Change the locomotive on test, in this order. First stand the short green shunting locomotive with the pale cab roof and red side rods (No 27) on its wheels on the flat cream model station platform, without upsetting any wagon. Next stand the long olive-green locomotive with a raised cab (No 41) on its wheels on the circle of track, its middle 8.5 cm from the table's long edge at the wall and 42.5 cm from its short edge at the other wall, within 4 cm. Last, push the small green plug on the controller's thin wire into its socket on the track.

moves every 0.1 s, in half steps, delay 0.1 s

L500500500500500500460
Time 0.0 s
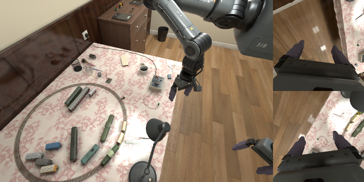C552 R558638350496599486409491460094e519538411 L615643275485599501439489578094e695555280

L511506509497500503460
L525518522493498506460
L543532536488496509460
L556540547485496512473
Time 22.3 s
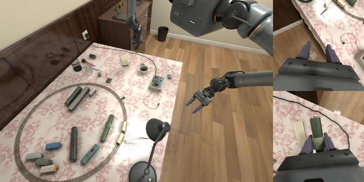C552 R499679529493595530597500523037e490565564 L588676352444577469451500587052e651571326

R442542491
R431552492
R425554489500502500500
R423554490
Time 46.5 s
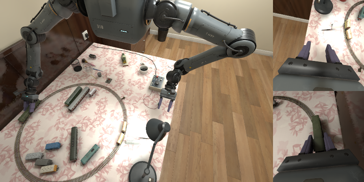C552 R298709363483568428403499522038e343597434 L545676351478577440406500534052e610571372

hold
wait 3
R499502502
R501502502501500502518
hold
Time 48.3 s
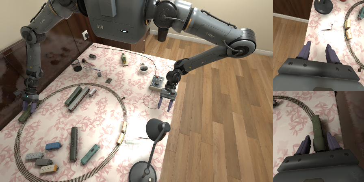C552 R299708364483568428402498522056e343597434 L545676351478577440406500534052e610571372

R517434526e459418540
R538426525
R564436516
R586450504
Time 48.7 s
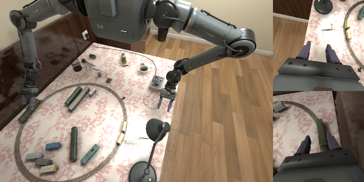C552 R304694369482567428403498523056e335580443 L545676351478577440406500534052e610571372

R596458495
R595460493
R595464493
R597470492501500498478
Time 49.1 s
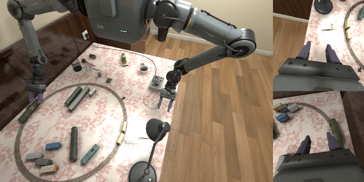C552 R325684369482568429403498522056e333571452 L545676351478577440406500534052e610571372

R597476492
R600482494504502499500
R602488493504502499500e499508480
R603494491503502497500
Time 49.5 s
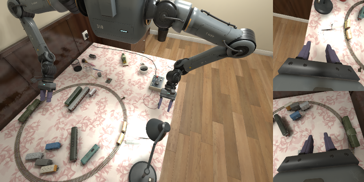C552 R348679367482569430403498524034e333570454 L545676351478577440406500534052e610571372

R601500489505504497500
R602504493507504496500
R601504491506504498500
R601506491506504498500
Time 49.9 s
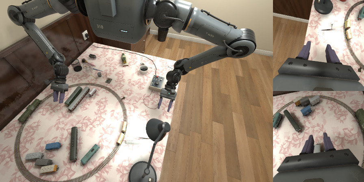C552 R370679365482573434403500526034e334576446 L545676351478577440406500534052e610571372

R604506493507502496500e521550438
R602504493508502498500
R601504491506504498500
R601506491506504498500
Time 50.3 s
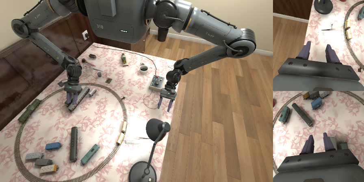C552 R393680363481576438404500528034e338587433 L545676351478577440406500534052e610571372

R602504493508504498500
R601504491507504496500e557550420
R601506491505504497500e566546416
R601504489506504498500e573546424
